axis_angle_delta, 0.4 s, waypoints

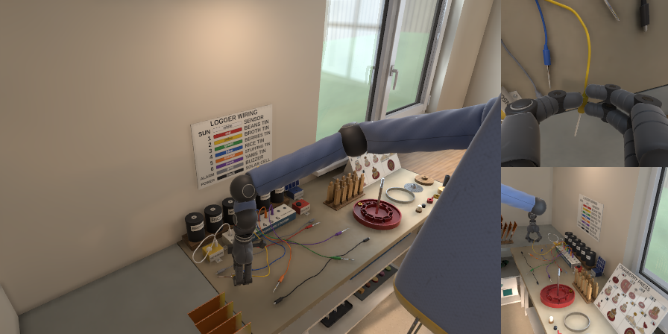R 644 278 65, 6 11 -99, -95 30 -3, 2, tips 0 -14 159, 15 11 159, -15 11 161. Base. Camera -91 650 937, 76 -45 -46, -52 -85 -3

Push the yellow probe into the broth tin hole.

position: 0.3 -1.1 8.1; rotation: 0.31 -0.19 -0.93 35.0; gripper: 0.0; thumb: 0.0 1.8 -1.2; index: 0.0 -1.4 -0.8; middle: 0.0 -1.6 -1.0
base: 0.0 0.0 0.0
